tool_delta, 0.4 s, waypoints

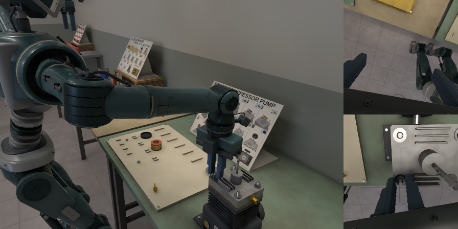R 120 407 545, 0 100 0, 69 0 -72, 17. L -516 93 1309, 0 100 0, 60 0 -80, 110. Base. Camera 605, 0 40 92, 100 0 0

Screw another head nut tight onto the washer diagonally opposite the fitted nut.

R500500492500500461500 L500500500 B500500500
